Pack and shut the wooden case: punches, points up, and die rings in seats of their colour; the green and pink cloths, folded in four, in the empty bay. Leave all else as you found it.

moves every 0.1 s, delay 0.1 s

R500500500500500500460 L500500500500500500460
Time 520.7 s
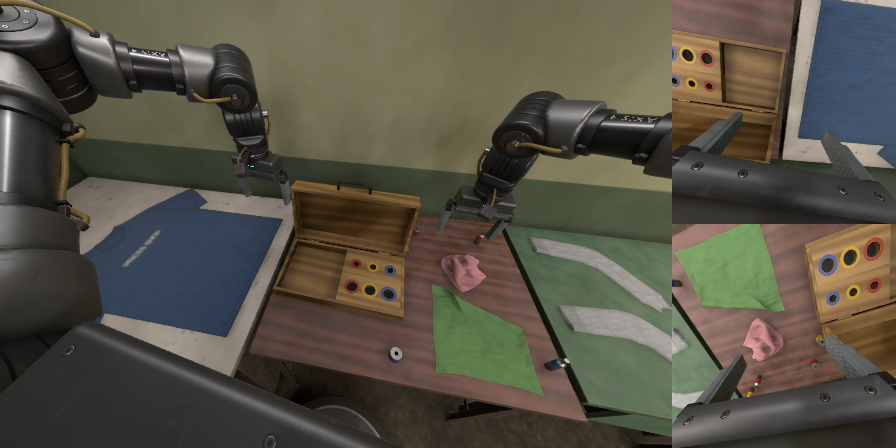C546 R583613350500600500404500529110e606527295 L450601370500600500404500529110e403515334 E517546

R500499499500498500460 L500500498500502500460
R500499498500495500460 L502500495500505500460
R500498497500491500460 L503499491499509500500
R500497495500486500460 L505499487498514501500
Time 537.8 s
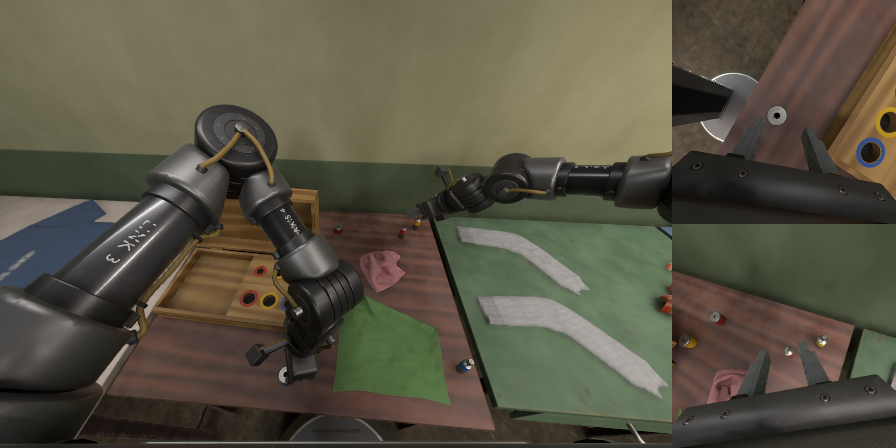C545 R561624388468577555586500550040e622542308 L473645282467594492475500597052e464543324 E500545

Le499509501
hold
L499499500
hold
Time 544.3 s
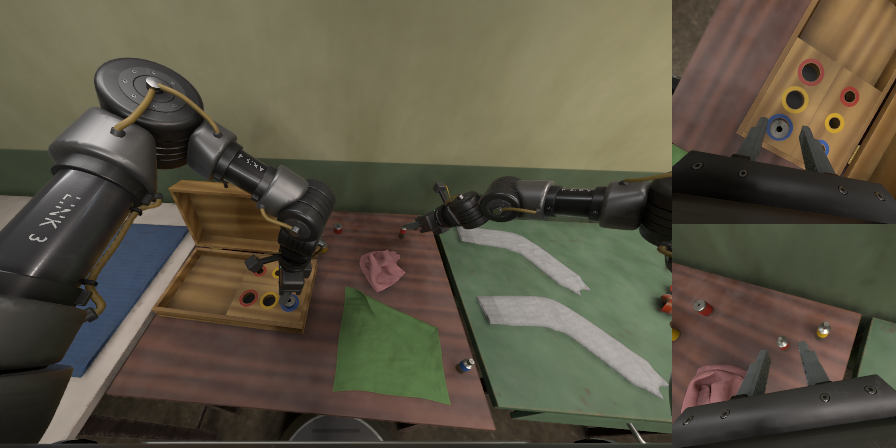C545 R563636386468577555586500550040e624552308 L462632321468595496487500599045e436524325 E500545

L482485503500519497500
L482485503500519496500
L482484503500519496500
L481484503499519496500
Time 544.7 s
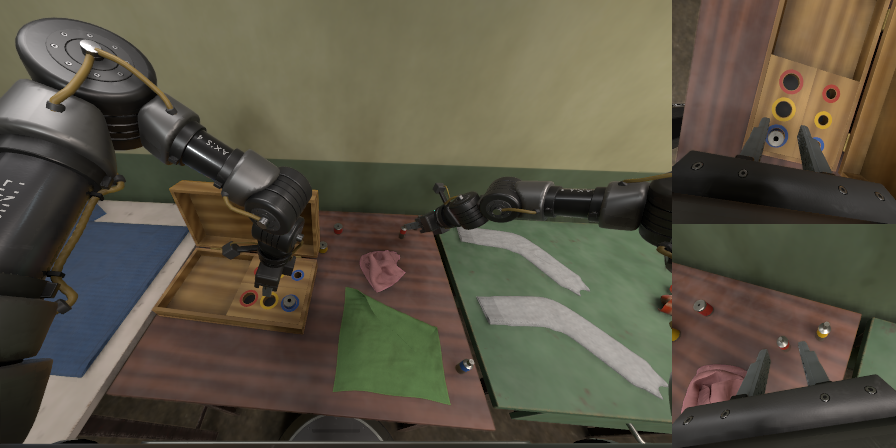C545 R563636386468577555586500550040e624552308 L454625322473596504513500599040e425518322 E500545

L482484503499519497500
L482485503499519497500
L483485503499519497500e469485487
L482484502498519497500
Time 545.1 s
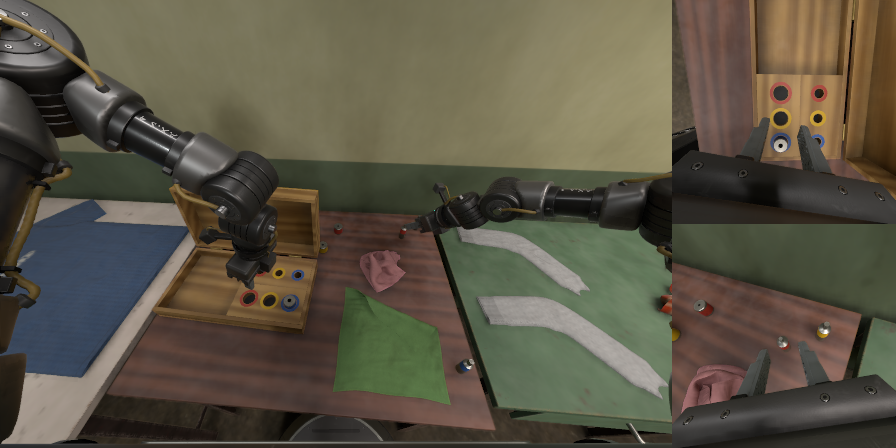C545 R563636386468577555586500550040e624552308 L447619324480598509539500592040e412512317 E500545

L482484502498519497500
L482484501498519497500
L482484502498519497500
L482485502497519497500
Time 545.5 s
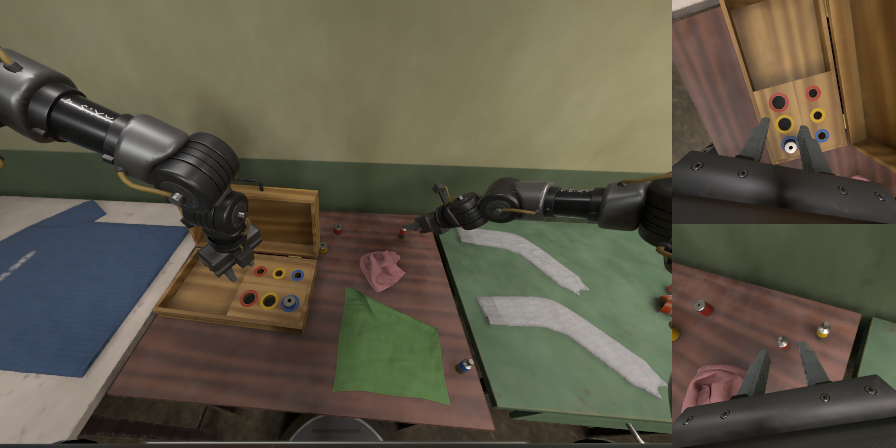C545 R563636386468577555586500550040e624552308 L440613325487599511562500578040e398509310 E500545

L483484502497519498500
L483484501497519498500
L482484501497519498500
L482485501497519498500e474495478
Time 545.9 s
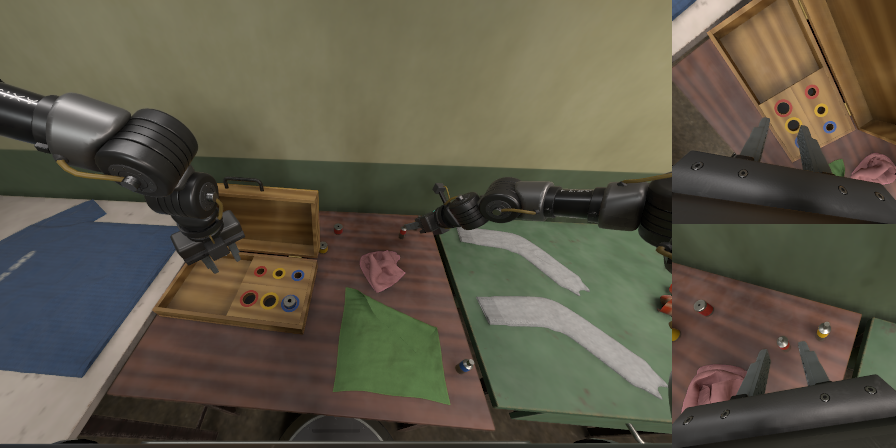C545 R563636386468577555586500550040e624552308 L432606325494599509582500557040e385507302 E500545

L481484502497519498500
L482484501497519499500
L482484501497519499500
L482485501497519499500
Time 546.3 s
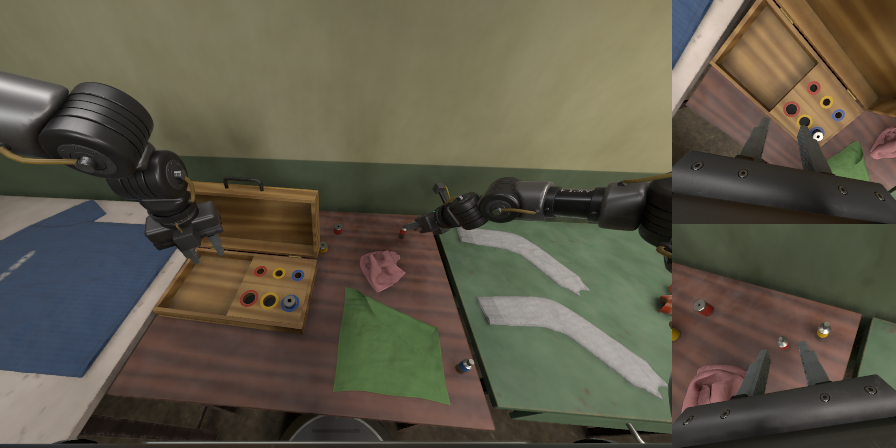C545 R563636386468577555586500550040e624552308 L426600326498600506593500536040e377506294 E500545

L481485501496519499500
L482485501496519500500
L484486501497517500500
L488489500498513500500
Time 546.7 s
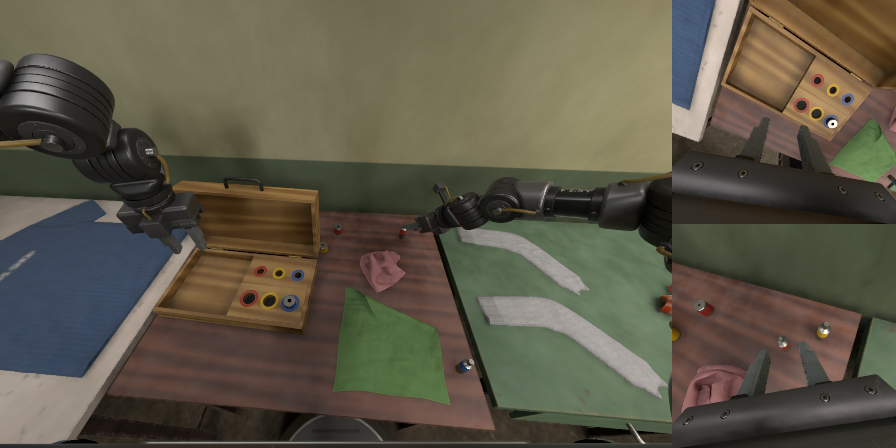C545 R563636386468577555586500550040e624552308 L418594326500600502599500511040e372505288 E500545

R500500500 L491493500498509500500
L495496500
hold
hold
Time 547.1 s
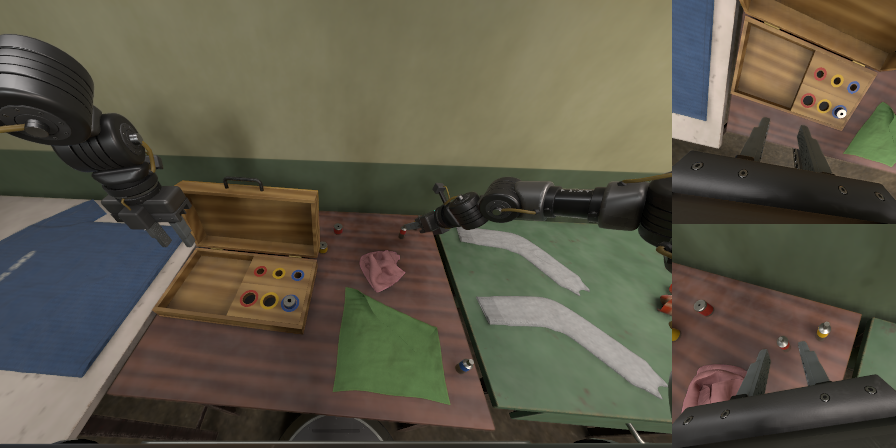C545 R563636386468577555586500550040e624552308 L415592326500600500600500500040e371505286 E500545

hold
R496503504
R493507509
R489513513
R488518515
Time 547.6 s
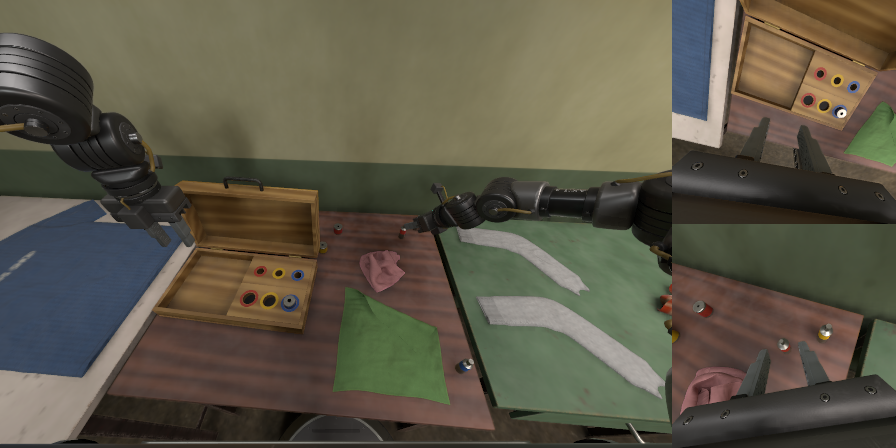C545 R561638389468577555586500550040e620554311 L415591326500600500600500500040e371505287 E500545

R491520511
R496520506
R499518502
R500515500
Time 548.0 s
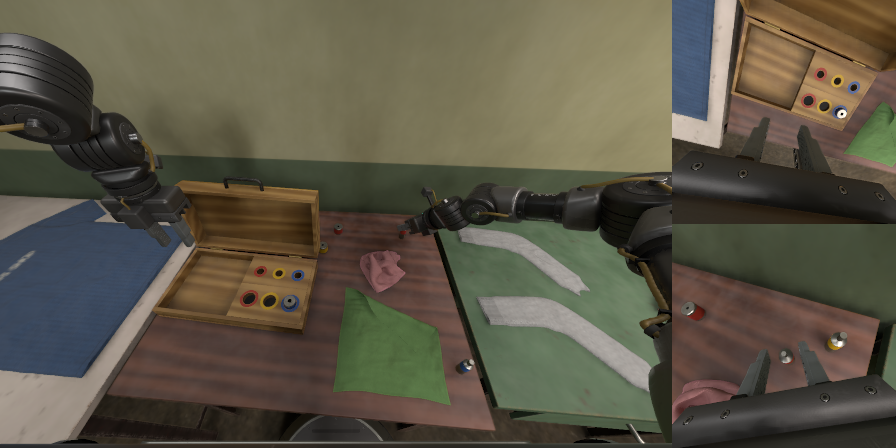C545 R558646392468577555586500550040e616560314 L415592326500600500600500500040e371505286 E500545

R500508500
hold
hold
R500499500501500500475
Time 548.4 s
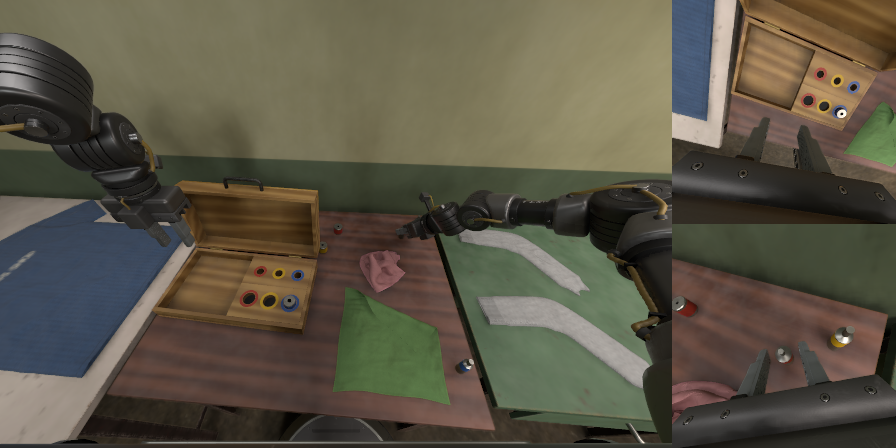C545 R558649392468577555586500550040e616561314 L415592326500600500600500500040e371505286 E500545

hold
hold
hold
hold
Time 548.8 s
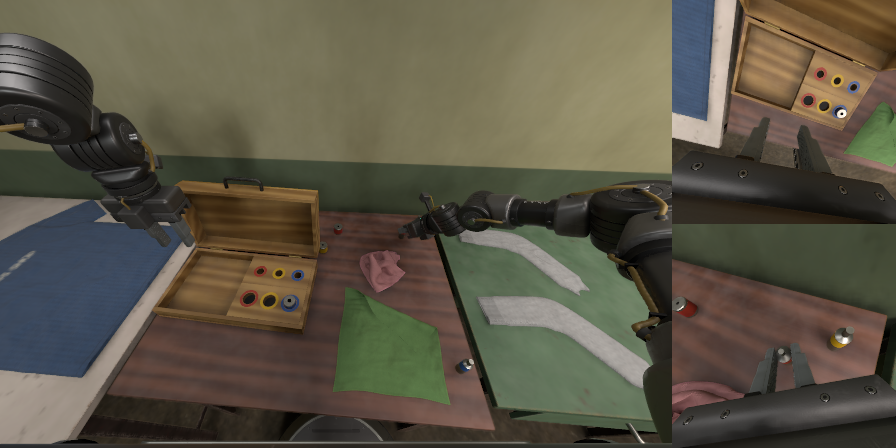C545 R558649392468576556586500550020e616562314 L415592326500600500600500500040e371505286 E500545

hold
R500500499500500500495
hold
hold
R500500500
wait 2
R500491500
R500480500
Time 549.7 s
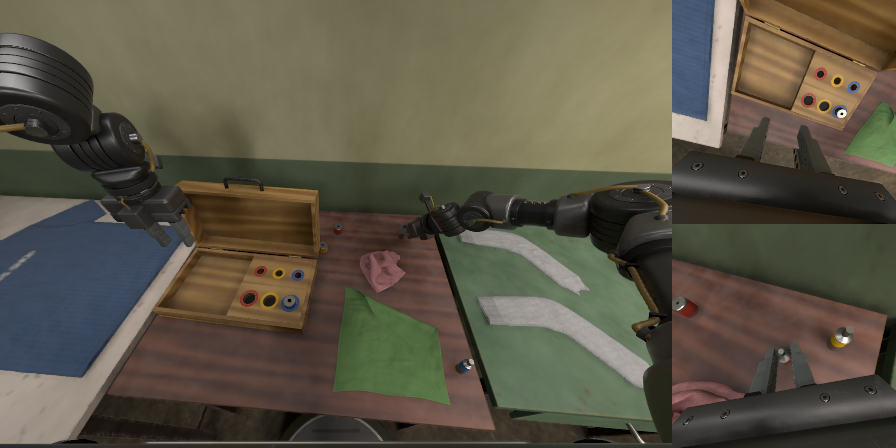C545 R558649392468577556586500550020e616561314 L415592326500600500600500500040e371505286 E500545

R500466501
R500457500
R499452500e505468496
R499452499e503466496
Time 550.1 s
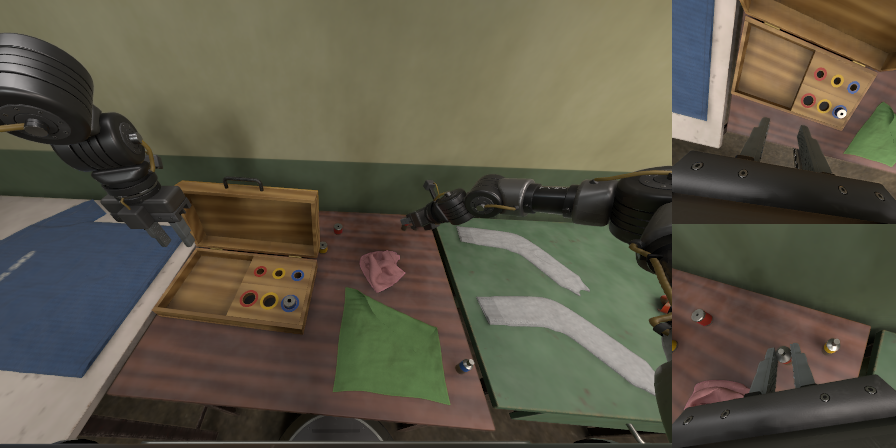C545 R558633392468576556586500550020e618551312 L415592326500600500600500500040e371505286 E500545

R498452498e503468495 Le502497499
R495452497
R489451494500499500500
R484453491500498500500
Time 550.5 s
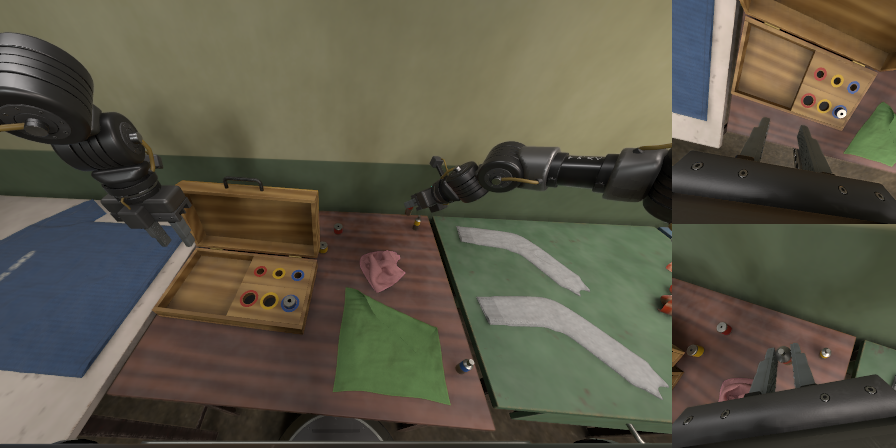C545 R556614391468577556586500551020e619539310 L415591326500600500600500500040e371504286 E500545

R476456487500497500500
R469462483500496500500
R461469478500495500500
R456477475500494500500e483479505
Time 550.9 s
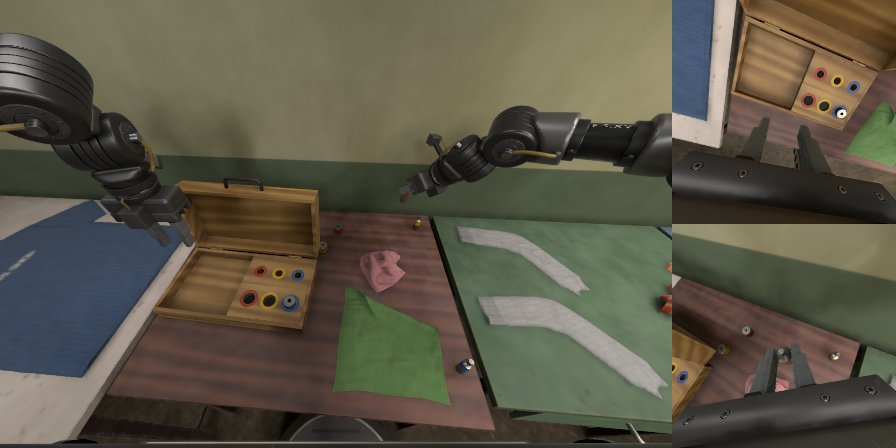C545 R545598384465576554584500555020e616529310 L415592326500600500600500500040e371504286 E500545

R452485473499494500500e479482508
R450491471499494500500e475487511
R449497471500494500500e473490512
R448499471500493500500e470491513
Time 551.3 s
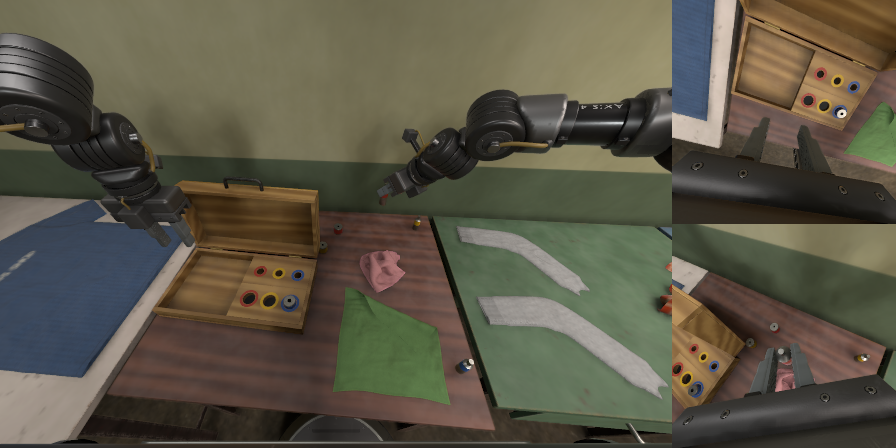C545 R525594373461577551579500562020e607523314 L415592326500600500600500500040e371504286 E500545

R447500471500493500500e466492514
R446499472500493501500e463493514
R445500475500493501500e460494513
R445500478500493500500e457495512
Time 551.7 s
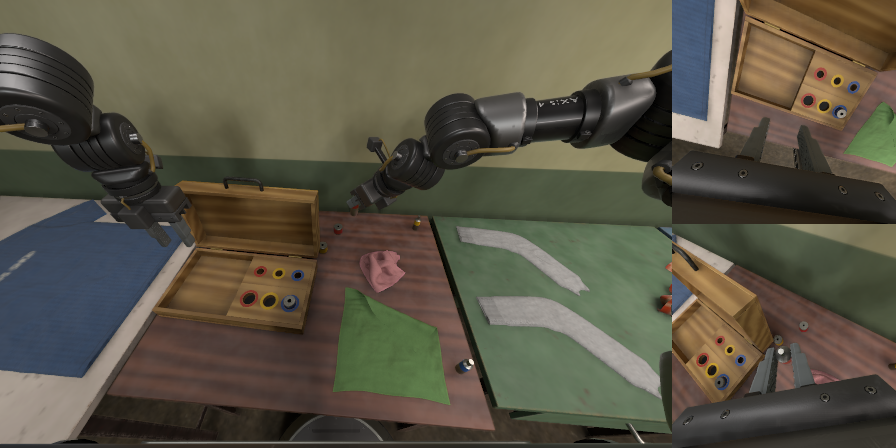C545 R501594361455577546572500570020e592520319 L415592326500600500600500500040e371504286 E500545

R444499480500493500500e453496511
R444498482500493500500e453497509
R443499485500492500500e452499507
R442500487500492500500e450502506
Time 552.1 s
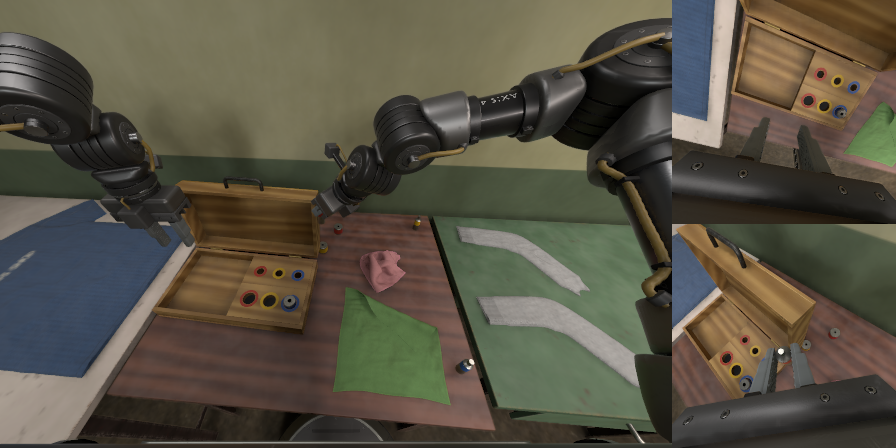C545 R481594355452577542565500576020e573519323 L415591326500600500600500500040e371504286 E500545

R442501489500493501500e451504504
R443502490500493501500e452506502
R445507490500493501500e452509500
R448514491501493500500
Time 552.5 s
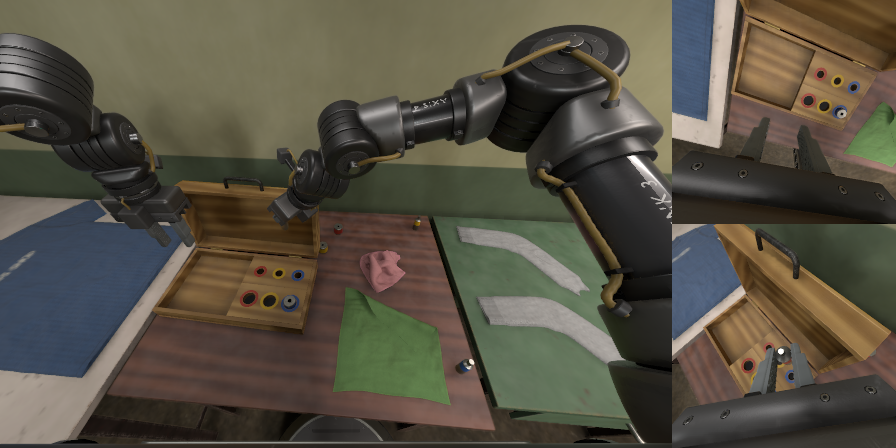C545 R458596351447577536557500582020e553522324 L415592326500600500600500500040e371504286 E500545

R456524492501494500500
R462531493500495500500
R472538495500497501500
R480541497500498501500
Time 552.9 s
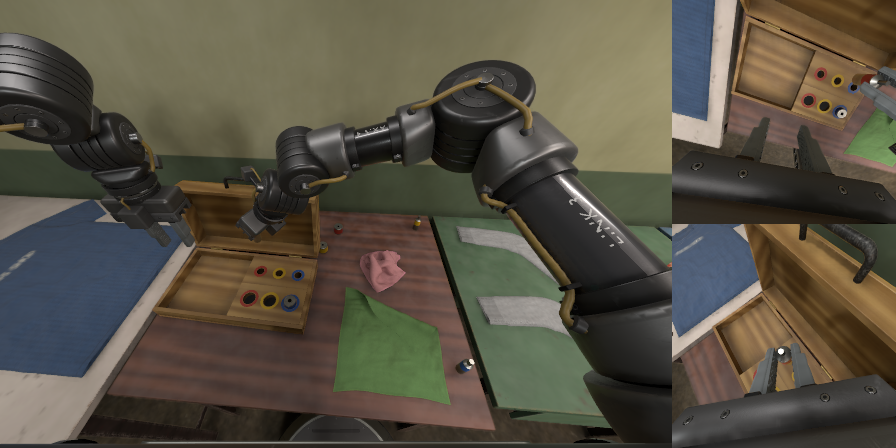C545 R442607348445577533551500586020e538531324 L415592326500600500600500500040e371504286 E500545

R489544498
R495544499500499500500
R498544498
R500541500
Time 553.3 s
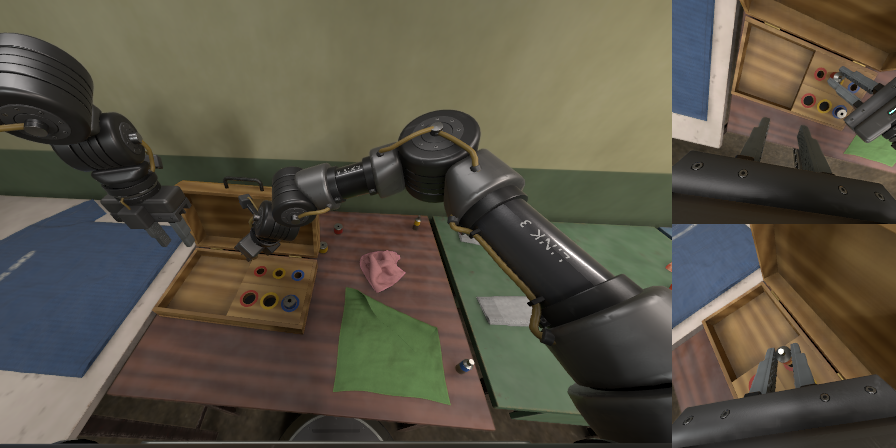C545 R438625347444577532550500587020e534545325 L415592326500600500600500500040e371504286 E500545

R501533500
R502524500
R501512499
hold
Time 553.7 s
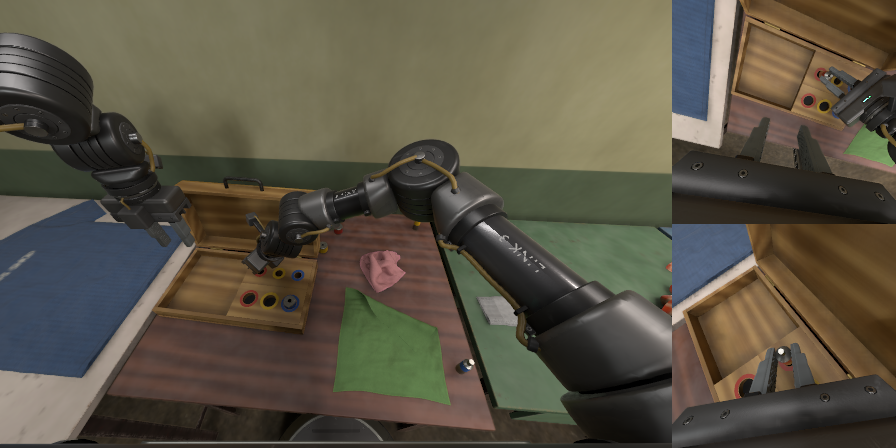C545 R438636347444577532550501587020e533553325 L415592326500600500600500500040e371504286 E500545

hold
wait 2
R501504500e498500500
R501508500
R501509500
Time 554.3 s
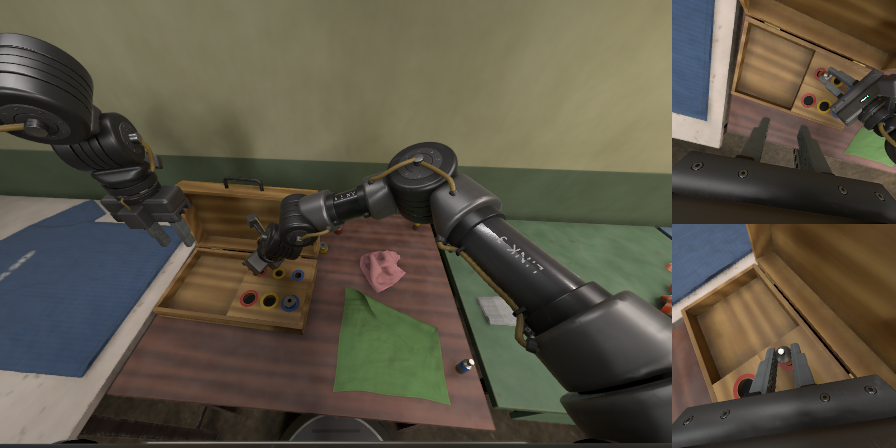C545 R438637347445577532550500587020e532554325 L415592326500600500600500500040e371504286 E500545

R500509500
R500511499
R500514499e501515500
R500515500501500500500e503520500
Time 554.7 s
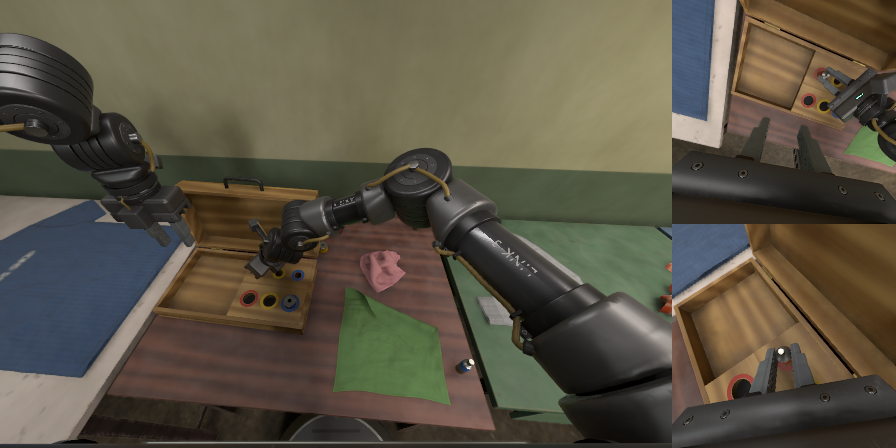C545 R438641347444577532550500587020e532558325 L415592326500600500600500500040e371504286 E500545

R501514500e504520500
R501509499
hold
hold
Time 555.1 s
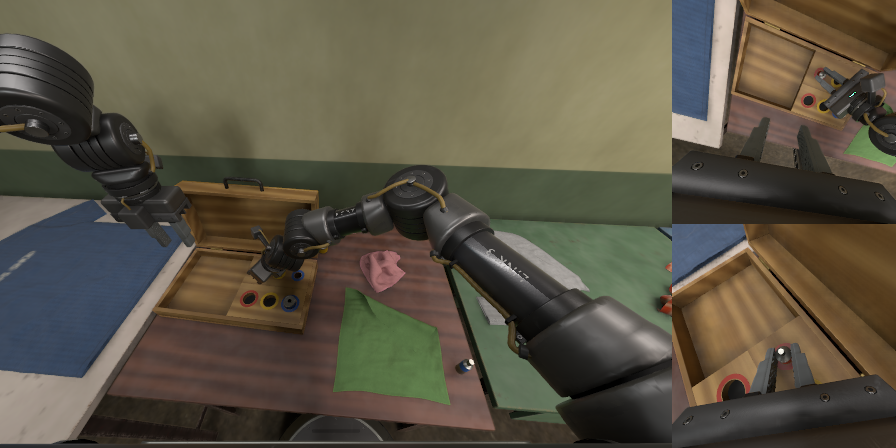C545 R438646347444576533550500587020e533563325 L415592326500600500600500500040e371504286 E500545

hold
hold
R500502500499500500513
hold
hold
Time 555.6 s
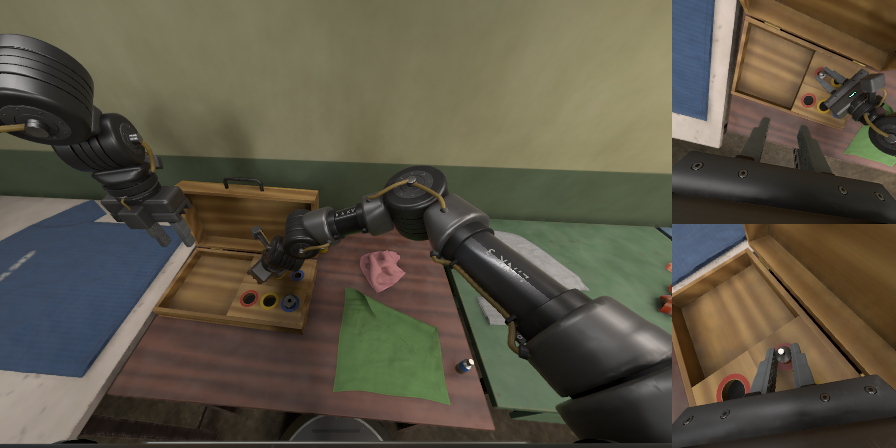C545 R438646347444576532550500587020e533563325 L415592326500600500600500500040e371504286 E500545

hold
hold
hold
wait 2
R500494500
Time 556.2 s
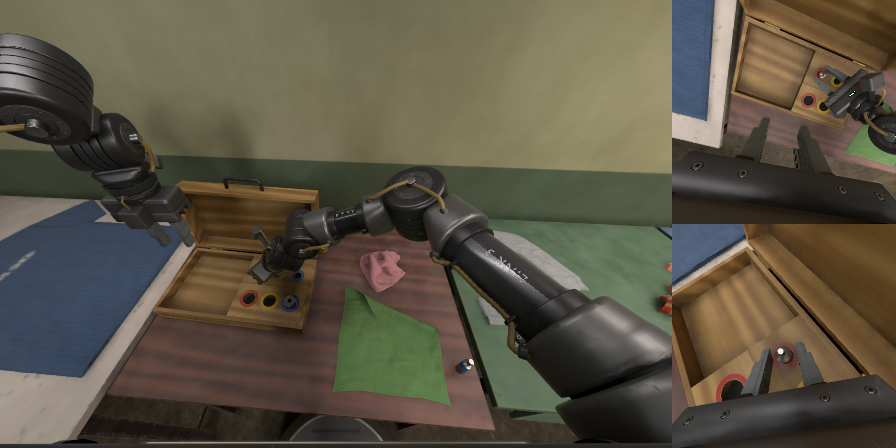C545 R438646347444577532550500587033e533563325 L415592326500600500600500500040e371504286 E500545

R500486500
R500474500
R500463500
R501455500
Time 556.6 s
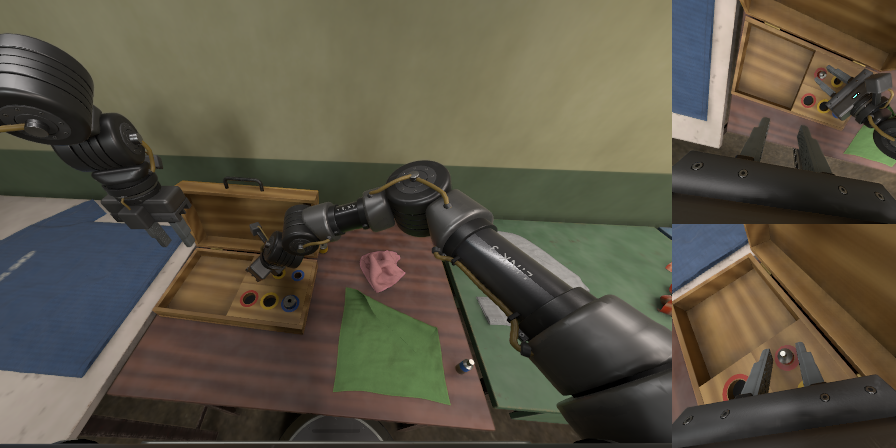C545 R438639347444577532550500587033e534557326 L415592326500600500600500500040e371504286 E500545

R501452500
R501452500
R502452501
R505452502e507463497
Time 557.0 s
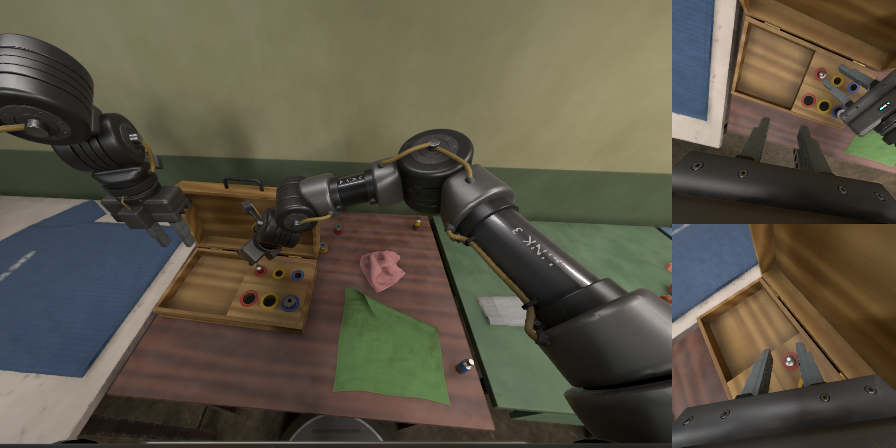C545 R439620347444577532550500587033e536543326 L415592326500600500600500500040e371504286 E500545

R510452504
R516453506500500499500
R523456509
R530460511499500499507
